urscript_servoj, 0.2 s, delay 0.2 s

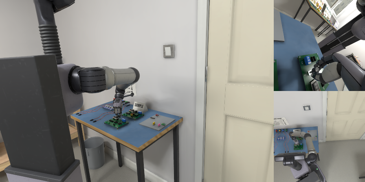R joints 86 20 66 64 123 95 38, 455 -84 55, -2 0 -100, -100 -2 2, 11, tips 12 26 104, 20 49 105, 5 50 106, -9 35 51. Torso joints 747. Base. Camera -525 -531 495, 92 29 -25, 28 -96 -7
servoj([1.4947, 0.3516, 1.1526, 1.1177, 2.1387, 1.6620, 0.6562])
rq_move(220)
set_thumb([0.012, 0.026, 0.104])
set_index([0.020, 0.049, 0.105])
set_middle([0.005, 0.050, 0.106])
set_ring([-0.009, 0.035, 0.051])
set_torso([0.747])
set_base([0.000, 0.000, 0.0000])

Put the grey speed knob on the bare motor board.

servoj([1.4706, 0.3356, 1.1554, 1.0630, 2.1533, 1.6791, 0.6270])
rq_move(255)
set_thumb([0.013, 0.032, 0.103])
set_index([0.020, 0.046, 0.104])
set_middle([0.005, 0.048, 0.105])
set_base([0.000, 0.000, 0.0003])
